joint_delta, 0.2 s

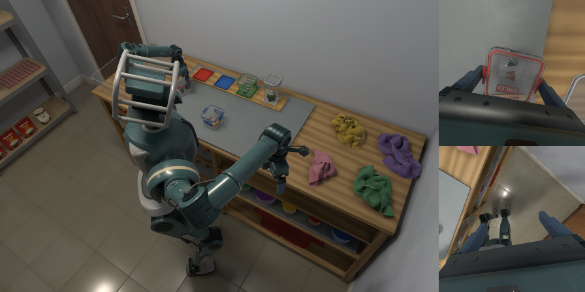R joints -16 134 34 105 -47 89 -146, 384 -289 368, 0 0 -100, 0 -100 0, 110. L joints 57 119 -89 93 -74 62 0, 160 660 84, 0 0 -100, -50 87 0, 110. Torso joints 420. Base. Camera 152 -817 1254, 7 62 -78, 97 -22 -9

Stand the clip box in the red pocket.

L499499497500499496501500 B500500500
